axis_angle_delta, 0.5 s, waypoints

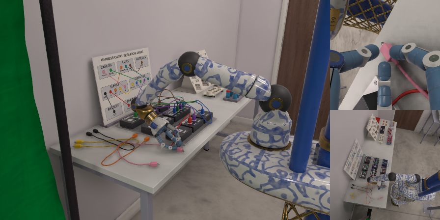R 414 90 827, -82 2 -58, 58 -2 -82, 16, tips 0 -17 145, 13 8 144, -14 7 145. Base. Camera -91 1018 1375, 49 -80 -34, -85 -52 0

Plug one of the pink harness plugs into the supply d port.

position: -0.2 0.1 -0.7; rotation: 0.94 0.15 -0.31 0.2; gripper: 1.8; thumb: 0.0 0.1 0.1; index: 0.0 0.0 0.2; middle: 0.0 0.1 0.2
base: 0.0 0.0 0.0
